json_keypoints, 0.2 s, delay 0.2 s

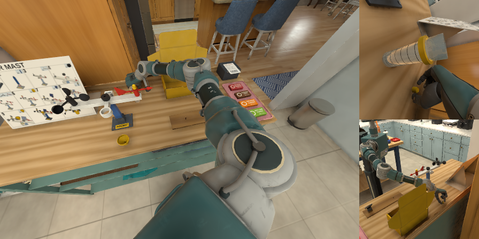R 764 -270 17, 44 -24 -87, 48 88 0, 14, tips 15 27 124, 15 68 125, 6 44 74, -10 41 66, -21 39 59. Base. Head -44 56. Camera 107 -53 563, 40 -38 -83, -69 -73 0
{"arm": {"points": [711.5, -241.7, 121.2, 755.7, -285.5, 17.1, 772.3, -255.3, 17.2], "thumb": [15.3, 26.6, 124.1], "index": [15.5, 68.2, 125.3], "middle": [6.5, 43.9, 74.3], "ring": [-9.8, 40.7, 65.6], "little": [-21.3, 39.0, 59.5]}, "base": [0.0, 0.0, 0.000], "head": [-0.759, 0.975]}

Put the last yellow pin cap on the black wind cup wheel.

{"arm": {"points": [711.6, -242.5, 120.1, 757.9, -283.1, 16.2, 770.8, -259.6, 16.2], "thumb": [15.4, 31.9, 124.2], "index": [15.5, 61.8, 125.3], "middle": [6.5, 43.9, 74.4], "ring": [-9.9, 40.7, 65.7], "little": [-21.4, 39.5, 59.7]}, "base": [0.2, 0.0, 0.000], "head": [-0.757, 0.975]}
